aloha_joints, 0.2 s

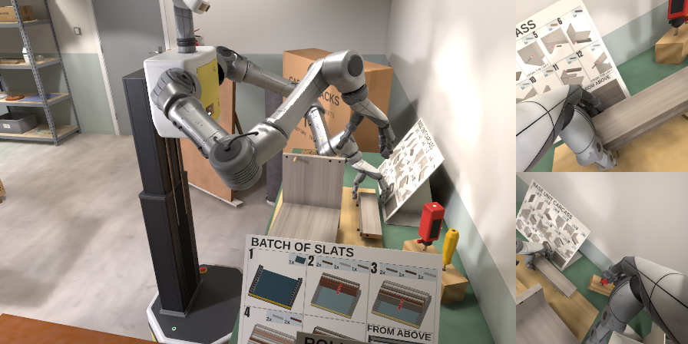R joints 53 57 -25 112 68 -99 41, 649 -291 1109, -19 1 -98, 97 18 -18, 104, tips 9 -10 133, 24 112 135, 6 112 135, -11 113 131. L joints 63 28 -87 84 28 -54 96, 716 -4 786, 0 -17 -99, -100 1 0, 81, tips 11 -2 134, 25 -99 135, 7 -100 135, -11 -100 132. Torso joints 860. Base. Camera 572 -1243 1509, -20 87 -45, 98 20 -3
[1.094, 0.493, -1.523, 1.459, 0.481, -0.937, 1.672, 0.78, 0.011, -0.002, 0.134, 0.025, -0.099, 0.135, 0.007, -0.100, 0.135, -0.011, -0.100, 0.132, 0.931, 0.987, -0.434, 1.949, 1.179, -1.734, 0.716, 1.00, 0.009, -0.010, 0.133, 0.024, 0.112, 0.135, 0.006, 0.112, 0.135, -0.011, 0.113, 0.131, 0.860, 0.000, 0.000, 0.000]

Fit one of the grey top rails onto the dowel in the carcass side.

[1.094, 0.492, -1.523, 1.459, 0.481, -0.937, 1.672, 0.68, 0.012, -0.008, 0.134, 0.025, -0.093, 0.135, 0.007, -0.095, 0.135, -0.011, -0.096, 0.132, 0.931, 0.987, -0.434, 1.948, 1.179, -1.734, 0.716, 1.00, 0.009, -0.010, 0.133, 0.025, 0.112, 0.135, 0.006, 0.112, 0.135, -0.011, 0.113, 0.131, 0.860, 0.000, 0.000, 0.000]
